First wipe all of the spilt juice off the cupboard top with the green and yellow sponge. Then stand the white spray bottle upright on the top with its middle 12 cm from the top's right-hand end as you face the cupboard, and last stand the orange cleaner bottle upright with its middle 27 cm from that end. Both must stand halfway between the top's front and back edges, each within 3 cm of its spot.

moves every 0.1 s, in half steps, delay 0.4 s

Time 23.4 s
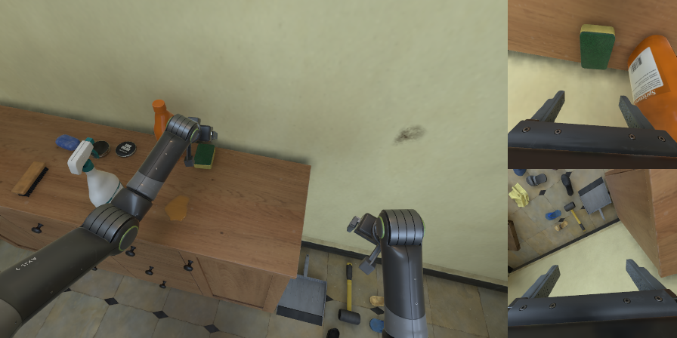C553 R579672318517595525418500557110e569655240 L457674412506577564400500510090e422643311

L495502497
hold
hold
hold
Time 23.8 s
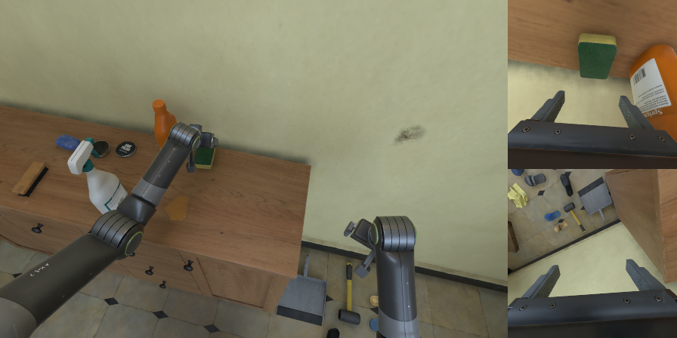C553 R579679318517595525418500558110e569663241 L457680412506577564400500510090e422651311

hold
L500512498500500498500
L500526498
L498544498
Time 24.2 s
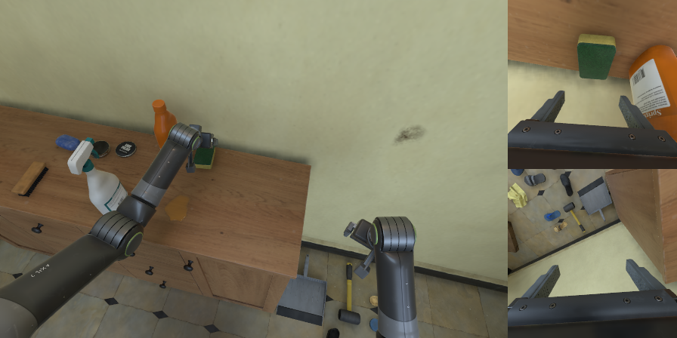C553 R579679318517595525418500557110e569664241 L457681412506577564400500510090e422652311

L498554498
L498560498
L500556498
L497544496
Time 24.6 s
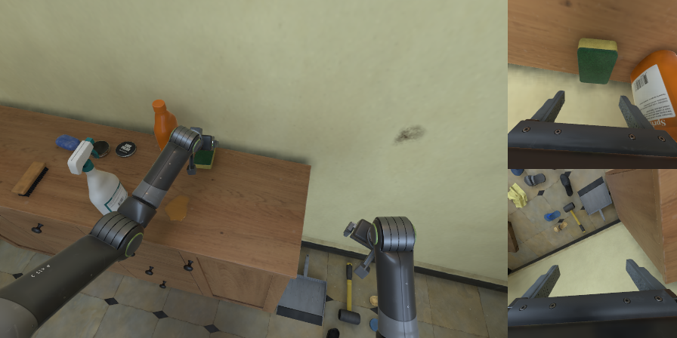C553 R579679318517595525418500557110e569664241 L457685412506577564400500509090e422652311

L497530496
L497516496
hold
hold
